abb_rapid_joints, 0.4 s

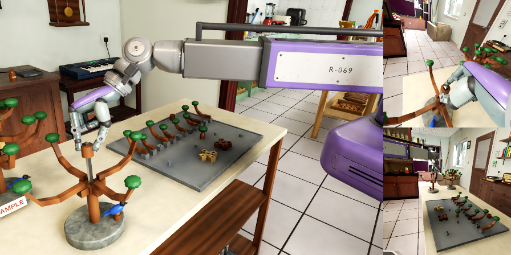R joints -48 89 142 35 -58 -16, 426 614 230, -38 21 -90, 46 89 1, 2, tips 15 32 122, 15 64 123, 7 33 70, -8 29 64, -17 31 57. Torso joints 706. Base. Camera -132 765 531, 72 -55 -42, -59 -81 5
MoveAbsJ [-48.3,88.8,141.5,35.3,-58.4,-16.2], vmax, fine, tool0;
g_MoveTo 1.8;
Set_thumb [14.7,31.8,121.7];
Set_index [15.4,64.3,122.5];
Set_middle [7.1,32.8,70.3];
Set_ring [-7.8,28.8,64.4];
Set_little [-16.6,30.8,56.5];
Set_torso [706.4];
Set_base [0.0,0.0,0.0];

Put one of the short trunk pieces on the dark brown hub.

MoveAbsJ [-48.3,83.7,146.5,37.2,-54.8,-19.5], vmax, fine, tool0;
g_MoveTo 0.0;
Set_thumb [16.8,49.6,115.5];
Set_index [18.4,47.7,117.8];
Set_middle [7.1,32.8,70.2];
Set_ring [-8.1,29.1,62.8];
Set_little [-16.2,30.8,58.2];
Set_base [0.1,-0.2,0.0];
